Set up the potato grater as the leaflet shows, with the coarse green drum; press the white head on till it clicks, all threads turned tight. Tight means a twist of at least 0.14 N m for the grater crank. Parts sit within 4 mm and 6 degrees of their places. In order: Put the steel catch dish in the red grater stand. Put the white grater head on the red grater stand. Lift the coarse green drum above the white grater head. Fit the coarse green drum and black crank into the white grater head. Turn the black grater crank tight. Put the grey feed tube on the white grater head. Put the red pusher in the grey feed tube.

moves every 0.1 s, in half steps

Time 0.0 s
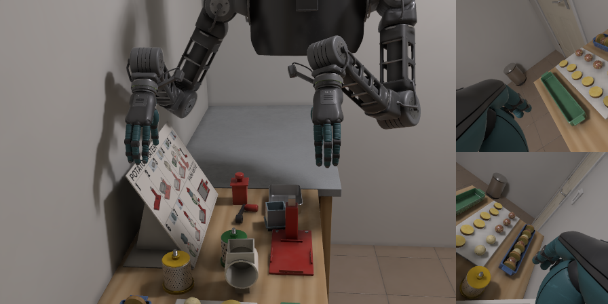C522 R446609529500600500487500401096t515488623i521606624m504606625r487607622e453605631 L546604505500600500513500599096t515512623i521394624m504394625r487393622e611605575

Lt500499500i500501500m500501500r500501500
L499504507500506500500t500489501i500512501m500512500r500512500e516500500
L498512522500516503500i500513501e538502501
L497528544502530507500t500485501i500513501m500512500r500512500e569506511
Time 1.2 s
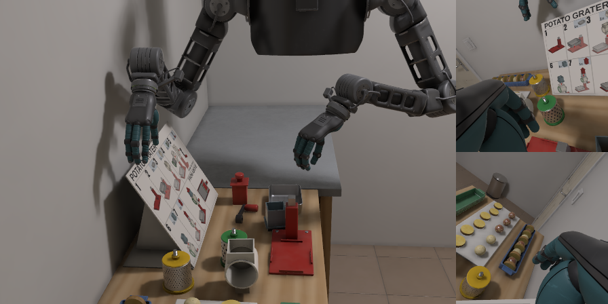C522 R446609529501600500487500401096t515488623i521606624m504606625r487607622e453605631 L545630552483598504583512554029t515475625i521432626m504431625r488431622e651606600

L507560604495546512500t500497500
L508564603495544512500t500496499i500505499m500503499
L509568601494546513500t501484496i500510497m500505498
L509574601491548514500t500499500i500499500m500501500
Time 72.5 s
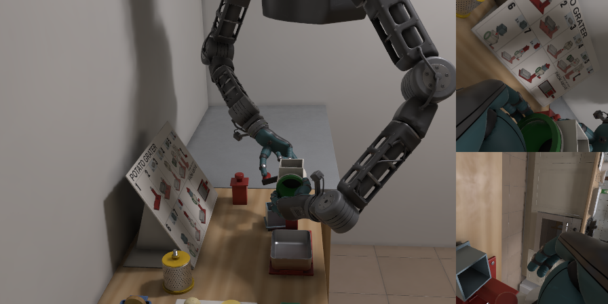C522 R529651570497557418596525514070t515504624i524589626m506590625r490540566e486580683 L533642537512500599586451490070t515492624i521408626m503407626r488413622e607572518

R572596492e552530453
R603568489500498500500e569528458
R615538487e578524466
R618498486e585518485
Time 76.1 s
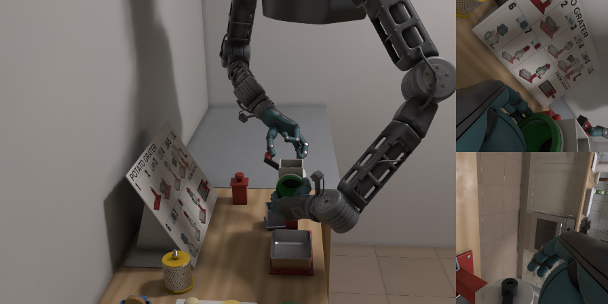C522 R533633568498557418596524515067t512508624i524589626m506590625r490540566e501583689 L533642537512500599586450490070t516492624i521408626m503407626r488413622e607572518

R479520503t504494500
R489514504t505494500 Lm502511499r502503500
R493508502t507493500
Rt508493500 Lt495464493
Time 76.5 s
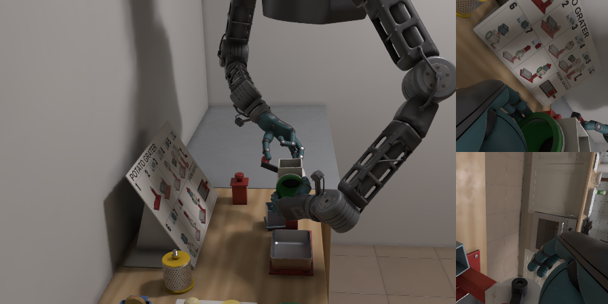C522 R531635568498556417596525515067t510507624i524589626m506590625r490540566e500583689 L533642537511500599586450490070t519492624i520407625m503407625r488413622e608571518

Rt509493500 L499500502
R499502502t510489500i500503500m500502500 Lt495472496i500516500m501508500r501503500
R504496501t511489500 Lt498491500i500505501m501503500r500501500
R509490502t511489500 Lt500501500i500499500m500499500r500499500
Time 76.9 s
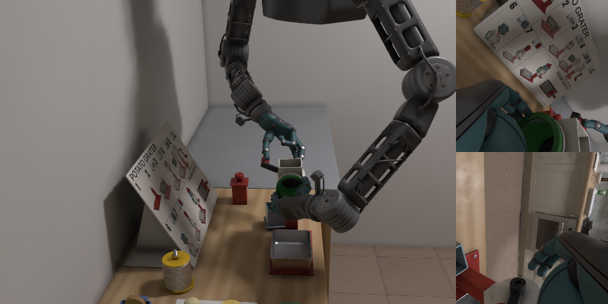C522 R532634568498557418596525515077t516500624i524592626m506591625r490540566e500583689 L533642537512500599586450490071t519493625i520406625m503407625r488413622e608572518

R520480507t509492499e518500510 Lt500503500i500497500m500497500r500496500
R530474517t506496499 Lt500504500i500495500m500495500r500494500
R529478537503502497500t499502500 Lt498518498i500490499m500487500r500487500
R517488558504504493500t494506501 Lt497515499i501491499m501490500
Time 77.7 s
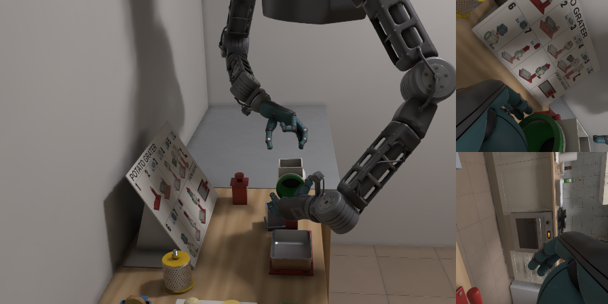C522 R535630585504568427600496502076t516501625i524592626m506592625r490540566e501577703 L533642536512500599586451489096t516509624i521399626m504398626r487398622e607572518

R472506521531528447500e503494513 L495500459
R471506520534530450500 L493498437t500499500
R464508515534534453500 L494490417
R465510510534536456500 L497482404
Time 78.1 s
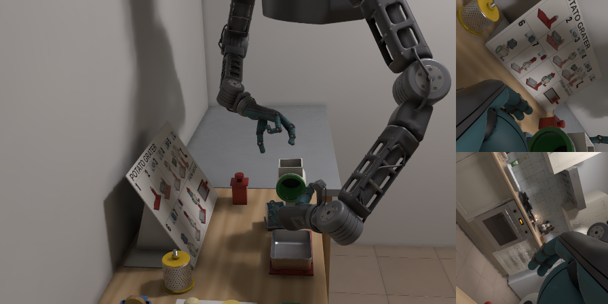C522 R528632589517580443589463473075t515502625i524592626m506592625r490540566e501576705 L532641522512500599586451490094t515508624i521399626m504398626r487398622e601572513

R467514509536536460500 L504468404
R466516506539536462500 L509458411
R466520500541538466500 L516452422
R465522495541540469500 L515452435
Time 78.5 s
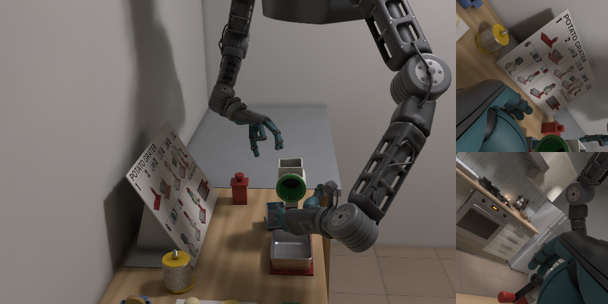C522 R521637591527589462565455439075t515502625i524592626m506592625r490540566e502576705 L534632503512500599586451490094t515508624i521399626m504399626r487398622e598568506

R469526490543542471500 L513462453
R473532485543542473500 L509476471
R479538475545542477500 L506490487
R488544464545540480500
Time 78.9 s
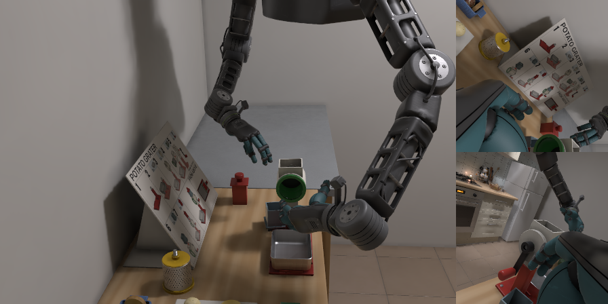C522 R517644587536592482533470411075t515502625i524592626m506592625r490540566e503579700 L536627498512500599586451490094t515508624i521399626m504399626r487398622e598565502

R504552449544538485500e535534436
R520560436541536488500 L499500502e499496494
R539560428533530491500
R546554429525522495500
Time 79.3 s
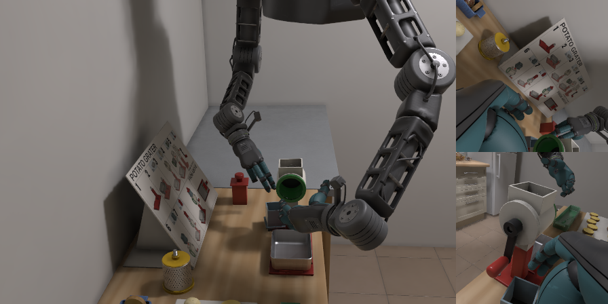C522 R522657574542591499509494401075t515502625i524592626m506592625r490540566e512586684 L536627498512500599586451489094t515508624i521399626m504399626r487398622e598565502

R539540447515514497500 L500500500
R527524465507506501500
R513512485
R505506494
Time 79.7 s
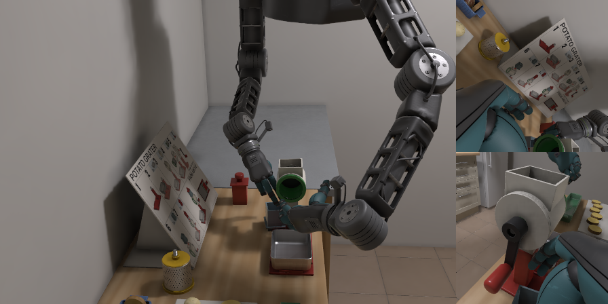C522 R528661567542591502505500400075t515502625i524592626m506592625r490540566e517588674 L536627498512500599586451489094t515508624i521399626m504399626r487398622e598565502

R501502498500502500500
R500500500
R502498501500500500500
R499500502
R500502500
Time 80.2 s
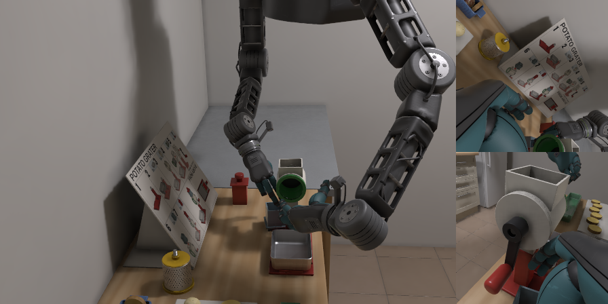C522 R528662567542591502504500400075t515502625i524592626m506592625r490540566e517588674 L536627498512500599586451489094t515508624i521399626m504399626r487398622e598565502

R497516500500498500500
R498532499
R497550500500498500500
R500558500
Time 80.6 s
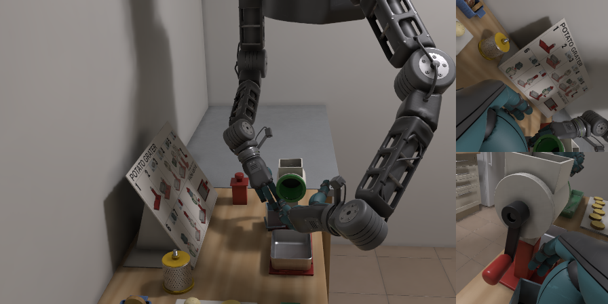C522 R527666567542591502505500400075t515502625i524592626m506592625r490540566e516588671 L536627498512500599586451489094t515508624i521399626m504399626r487398622e598565502

R500546500
R500530500
hold
R500504500
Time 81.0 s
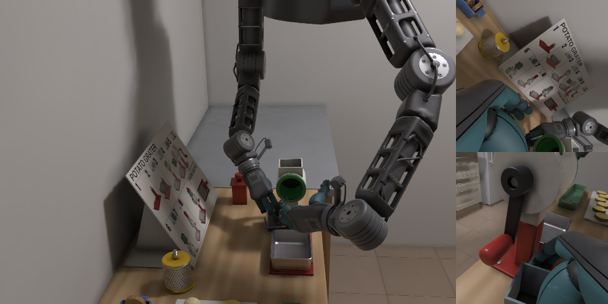C522 R527675567542591503506500400075t515502625i524592626m506592625r490540566e515588667 L536627498512500599586451489094t515508624i521399626m504399626r487398622e598565502

hold
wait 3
R501500498
R500500497
hold
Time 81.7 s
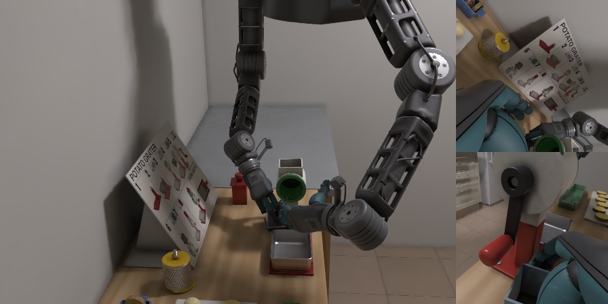C522 R527675567542591502506500400075t515502625i524592626m506592625r490540566e515588667 L536627498512500599586451489094t515508624i521399626m504399626r487398622e598565502

hold
hold
Rt500504500i500496500m500495500
hold
Rt500504500i500496500m500495500
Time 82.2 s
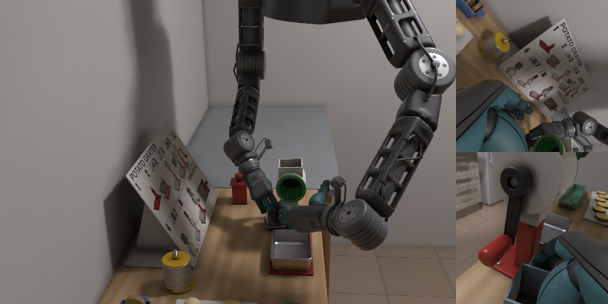C522 R527675567542591502506500400068t516505625i524589626m506588625r490540566e515588667 L536627498512500599586451489094t515508624i521399626m504399626r487398622e598565502

Rt499504500i500496500m500495500
Rt499504500i500496500m500495500
Rt500504500i500496500m500495500
Rt500504500i500496500m500495500
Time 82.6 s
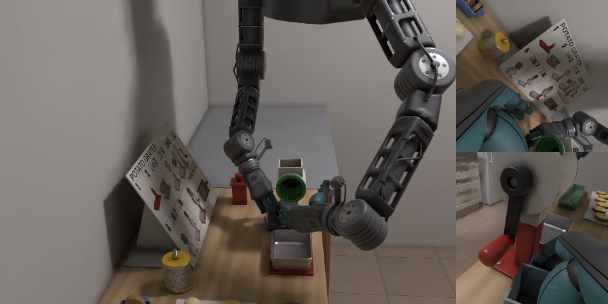C522 R527675567542591502506500400059t515509625i524584626m506582625r490540566e515588667 L536627498512500599586451489094t515508624i521399626m504399626r487398622e598565502

Rt500504500i500496500m500495500
Rt500504500i500495500m500495500
Rt500504500i500495500m500495500
Rt500499500i500495500m500501500
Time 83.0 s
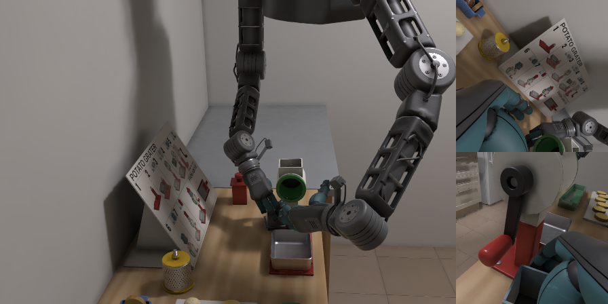C522 R527675567542591502506500400053t515511625i524579626m506578626r490540566e515588667 L536627498512500599586451489094t515508624i521399626m504399626r487398622e598565502

Ri500495500m500501500
Rt500505499i499498499m500497499
Rt501516498i499495499m500492498r500501498
Rt502524497i499492499m500489498r500500497
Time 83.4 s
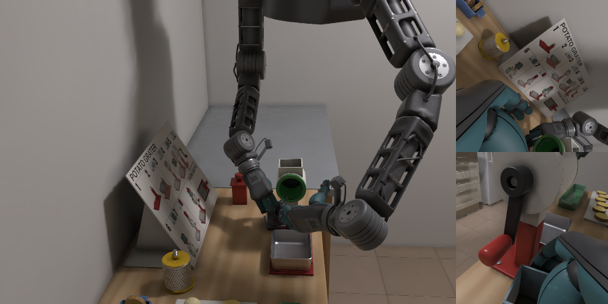C522 R527675567542591502506500400050t515512624i524578625m506577625r490541565e515588667 L536627498512500599586451489094t515508624i521399626m504399626r487398622e598565502

Ri499490499m500489498
R500498500t501523496i499488498m499488497r500500497
R500488500m499487497r500500497
R500476503
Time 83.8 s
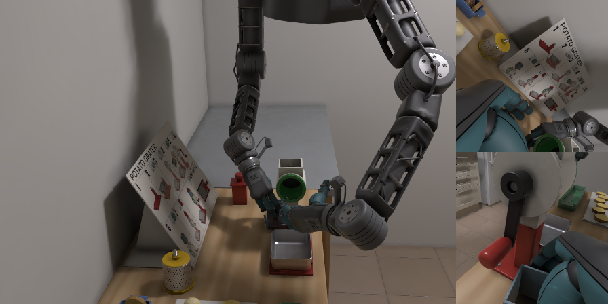C522 R527674567542591502506500400049t515513624i524577625m506577625r490540561e515588667 L536627498512500599586451489094t515508624i521399626m504399626r487398622e598565502

R496452507m500488497r500500497
R492426516
R485402527500502500500
R483388536500504500500r500501498e511488569
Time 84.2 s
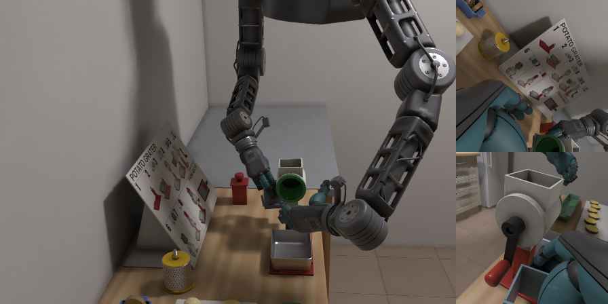C522 R525656571542591502505500400049t515513624i524577625m506577625r490541559e515587677 L536627498512500599586451489094t515508624i521399626m504399626r487398622e598565502

R483382533500506500500
R487380525500506500500
R492378516500506500500r500501499
R498378506500506500500
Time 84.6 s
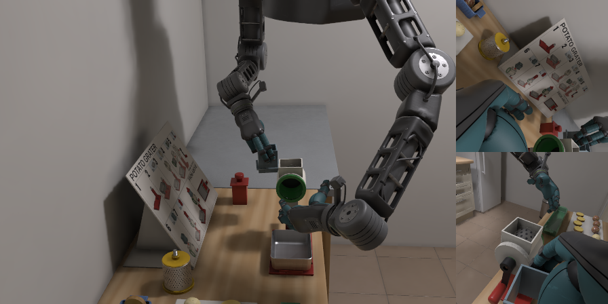C522 R522633576541591500500499400049t515513624i524577625m506577625r490542557e517585688 L536627498512500599586451489094t515508624i521399626m504399626r487398622e598565502

R504380495500506500500
R510380482498506499500e515508476
R519388464498508499500e521514450
R526404446500508500500e502516432
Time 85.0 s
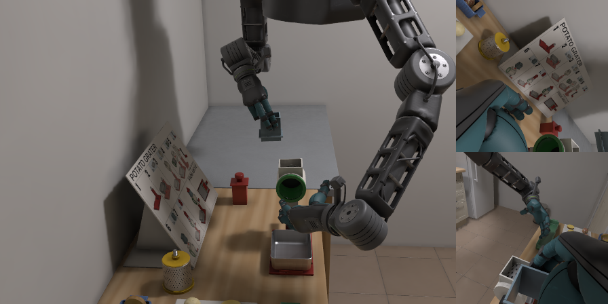C522 R525605571542591496494499400049t515513624i524577625m506577625r490542556e520586684 L536627498512500599586451489094t515508624i521399626m504399626r487398622e598565502

R534438424500510500500e467514421
R539480413500510500500e467512421
R539528413498508499500e497508432
R536556423498506499500
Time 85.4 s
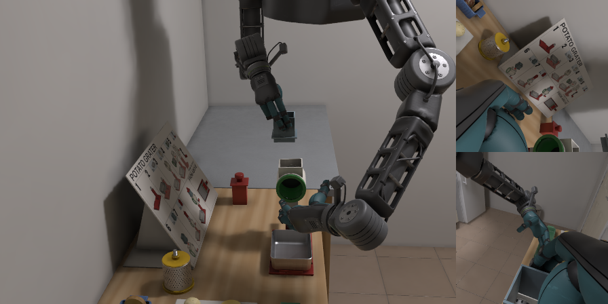C522 R533604553542591494488499401049t515513624i524577625m506577625r490542556e516588668 L536627498512500599586451489094t515508624i521399626m504399626r487398622e598565502

R524558447498506499500
R513542469
R505524488
R501508496
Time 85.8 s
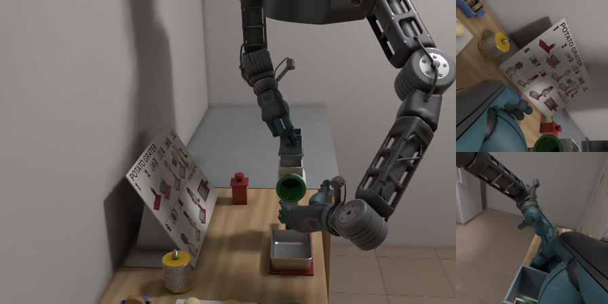C522 R536612547542591493486499401049t515513624i524577625m506577625r490542556e519588663 L536627498512500599586451489094t515508624i521399626m504399626r487398622e598565502

hold
hold
R499506502505498504500
R497514503508498506500
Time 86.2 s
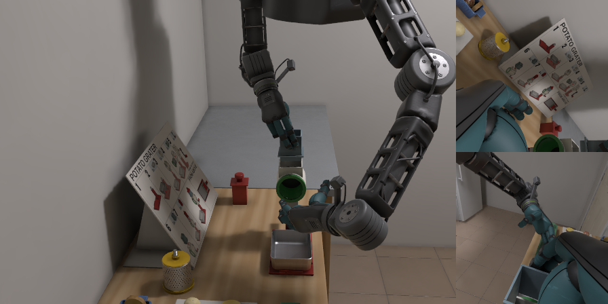C522 R536613547540591495487500401049t515513624i524577625m506577625r490542556e519588662 L536627498512500599586451489094t515508624i521399626m504399626r487398622e598565502

R497514503509496508500
R499516504509496508500
R500514500508498506500
R503512497505500504500
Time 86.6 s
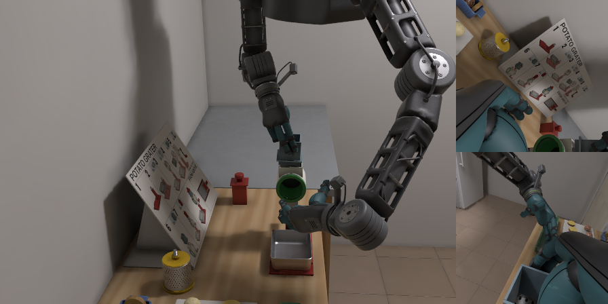C522 R536616547536593501488506401049t515513624i524577625m506577625r490542556e518588660 L536627498512500599586451489094t515508624i521399626m504399626r487398622e598565502

R504508493503500503500
R505504494
R505500494
R504500495498500499500
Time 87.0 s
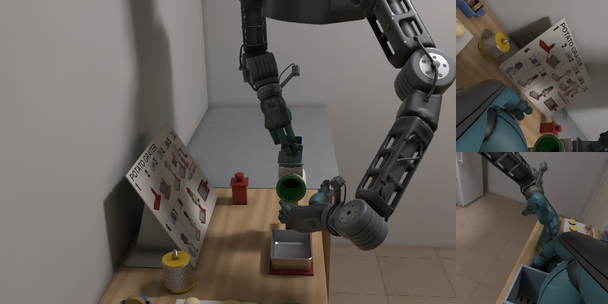C522 R537617546535594502488506401049t515513624i524577625m506577625r490542556e518588658 L536627498512500599586451489094t515508624i521399626m504399626r487398622e598565502

R501504498494500495500
R496506505489500491500
R492510509488500490500
R492512509488500493500
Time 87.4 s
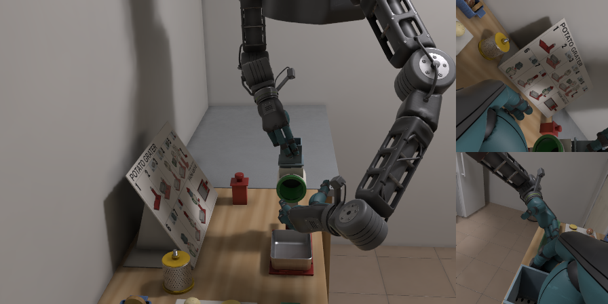C522 R536619547541591495489500401049t515513624i524577625m506577625r490542556e518588662 L536627498512500599586451489094t515508624i521399626m504398626r487398622e598565502

R497512503
R503510497502500501500
R504508495
hold
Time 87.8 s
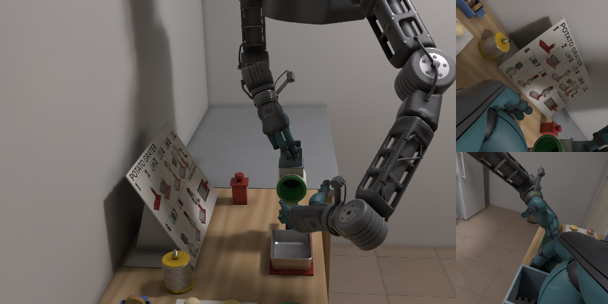C522 R536620547541591495489499401049t515513624i524577625m506577625r490542556e518588663 L536627498512500599586451489094t515508624i521399626m504399626r487398622e598565502

hold
Rt501517498i500492499m499491497r500501499
Rt500506500i500497500m500497500r500501500
Rt500499500i500501500m500501500r500499500
Rt500497500i500503500m500503500r500499501
Rt500496500i500505500m500505500
Rt500491500i500512500m500513500r500499504
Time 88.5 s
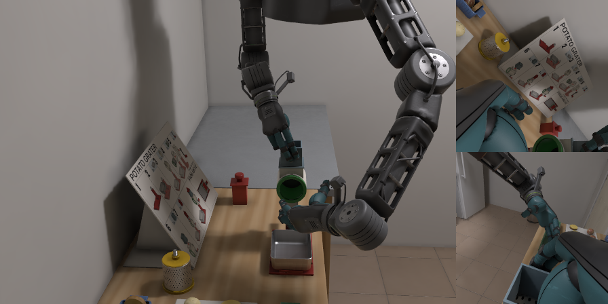C522 R536621547540591495489499401058t515508624i524581625m506581625r490542557e518588663 L536627498512500599586451489094t515508624i521399626m504399626r487398622e598565502

R500498500t500494500i500510500m500510500r500499505
Rt500497500i500506500r500498506
R500492500m500501500r500499505
R500482500r500500504
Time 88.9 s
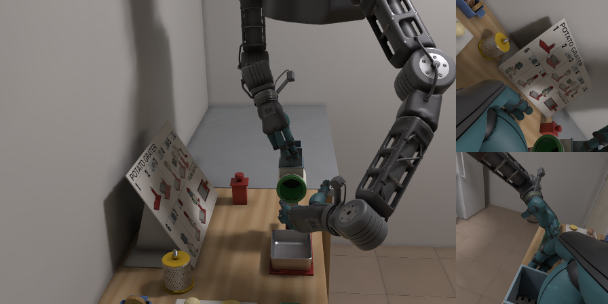C522 R536619547540591495489499401071t515504624i524590625m506590625r490540564e518588663 L536627498512500599586451489094t515508624i521399626m504399626r487398622e598565502

R499458504499498502500
R493436512497492503500
R482432534494478511500r500500501
R468442557489466517500
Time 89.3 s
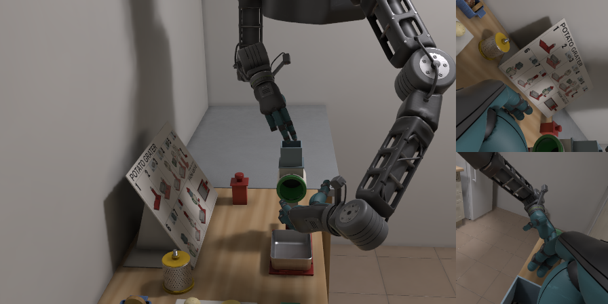C522 R533607552536593495500495400071t515504624i524590625m506590626r490541566e514588664 L536627498512500599586451490094t515508624i521399626m504399626r487398622e598565502

R458470579487458518500
R450500591489454519500
R446526596492454519500
R446544593493458518500
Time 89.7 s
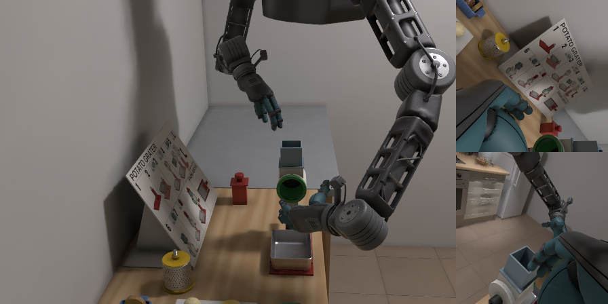C522 R522608571523597497533490406071t515504624i524590625m506590626r490540566e497585680 L536627498512500599586451490094t515508624i521399626m504399626r487398622e598565502

R449560590493460515500
R454568587494462513500e457458576
R456576581497464513500e469460563
R459580575498466514500
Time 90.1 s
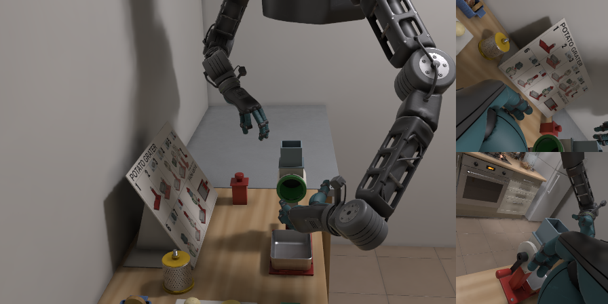C522 R512624590513599498558491419071t515504624i524590625m506590626r490540566e486576696 L536627498512500599586451490094t515508624i521399626m504399626r487398622e598565502

R460586570500466513500
R463592566500466513500
R467594558500468513500
R472590552501470511500
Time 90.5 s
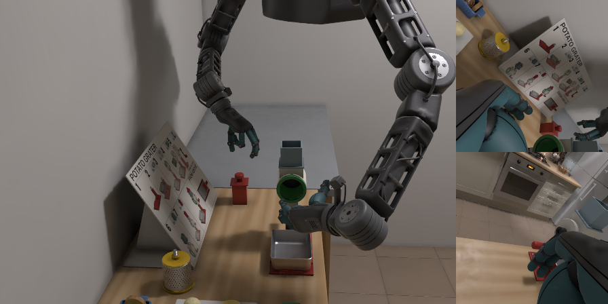C522 R504643603504600500577497436071t515504624i524590625m506590626r490540566e482570702 L536627498512500599586451489094t515508624i521399626m504399626r487398622e598564502

R479570537501478508500
R489544522501486506500
R497522510500492503500
R497508503
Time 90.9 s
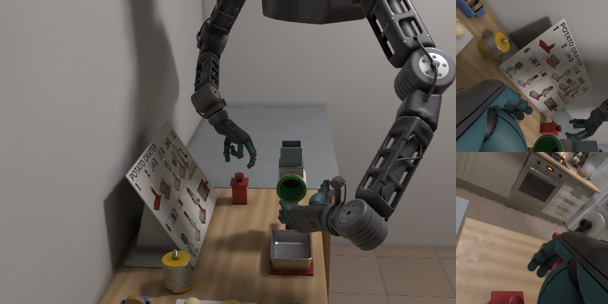C522 R501652608500600500583500444071t515504624i524590625m506590626r490540566e481570701 L536627498512500599586451489094t515508624i521399626m504399626r487398622e598564502

R499502502
hold
hold
hold
R498512499t500512500i500489500m500488500
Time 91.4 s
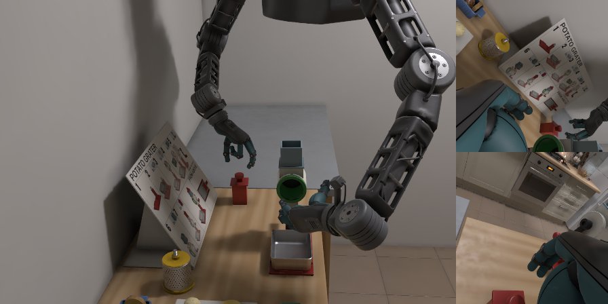C522 R501652608500600500582500443070t515504624i524589626m506589626r490540566e481570701 L536627498512500599586451489094t515508624i521399626m504399626r487398622e598564502

R497526497499500502500i500488500
R500538497t500502500i500499500m500497500
R501542498t500506500i499498500m500498499r500500499
R500534500t500503500i500497500m500498500r500499500
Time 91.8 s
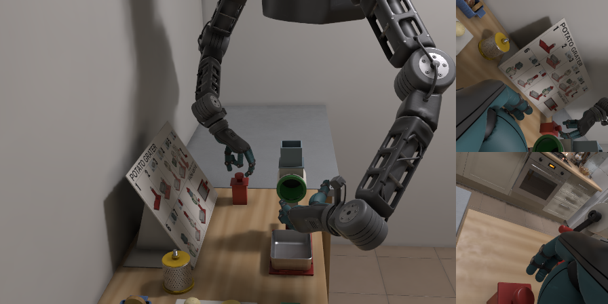C522 R501660608500600500582500443052t515514625i524582626m506581625r490540566e483572699 L536627498512500599586451489094t515508624i521399626m504399626r487398622e598564502

R498522499t500504500i500495500m500496500
R500512500t500503500m500498500r500500501
R500504500t501512498i499494499m500494498r500501498
Rt500501500i500499500m500499500r500501500
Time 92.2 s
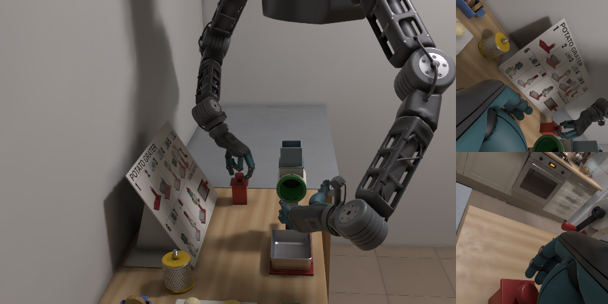C522 R501663608499600500583500443038t515522624i523575625m506575624r490540565e483573698 L536627498512500599586451489094t515508624i521399626m504399626r487398622e598564502

Rt500497500m500501500
Rt499502501i500496500m500497501
Rt500504500
Ri500494500
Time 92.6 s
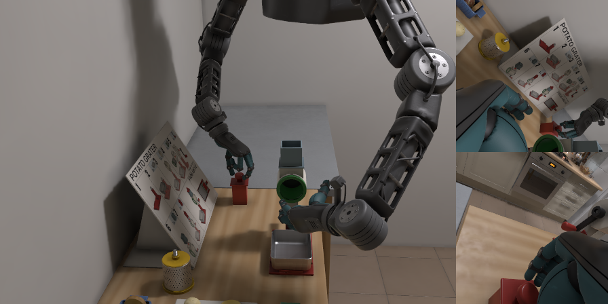C522 R501663608499600500582500443034t515523624i523572625m506572625r490541566e483573698 L536627498512500599586451489094t515508624i521399626m504399626r487398622e598564502

Rt500505500i500495500m500495500
Ri500495500m500495500
Ri500495500m500495500
Rt500504500i500495500m500495500
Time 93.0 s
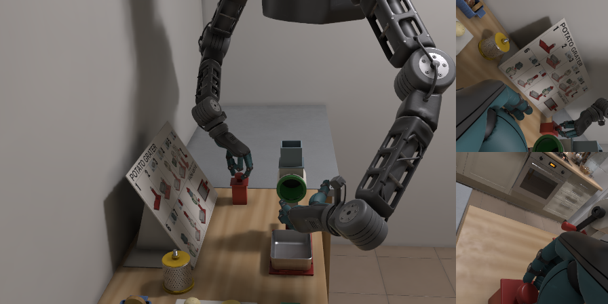C522 R501663608499600500582500443025t515526624i524566626m506567625r490541566e483573698 L536627498512500599586451489094t515508624i521399626m504399626r487398622e598564502

Rt500504500i500495500m500495500
Rt500500499i500500499m500495500
Rt500506499i500497499m500498499
Rt501514496i499494498m500495497r500500497
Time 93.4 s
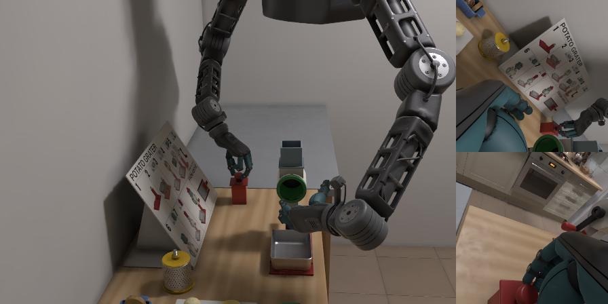C522 R501663608499600500583500443023t515527624i524564625m506564626r490541566e483573698 L536627498512500599586451489094t515508624i521399626m504399626r487398622e598564502

Rt502518495i499492498m500495497
R500498500m500494497r500500497
R500490500t501515496m499493498r500500497
R501478498i498491498m499493497
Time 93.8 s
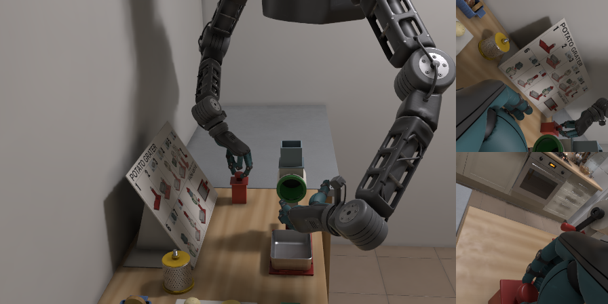C522 R501661608499600500582500443021t515529624i524564625m506565625r490541562e483573698 L536627498512500599586451489094t515508624i521399626m504399626r487398622e598564502

R504456493r500500497
R507434485500502500500t502516495m500493497r500500497
R515416473t502518495i499490497m500492497
R521406463t503520494i499489497m500491497r500501497
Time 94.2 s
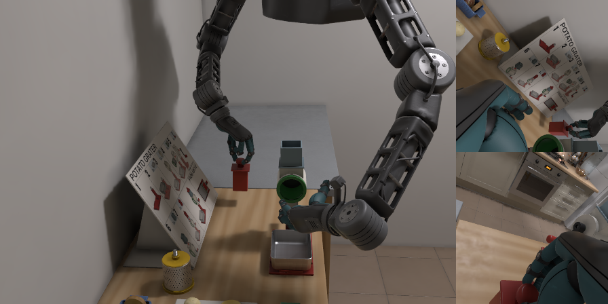C522 R503646604499600500582500443020t515529624i524564626m506564625r490541558e481571700 L536627498512500599586451489094t515508624i521399626m504399626r487398622e598564502

R528398451500502500500t503521493i499489496
R532394443
R533396442501502498500i498489496m500491496r500501499
R533398439
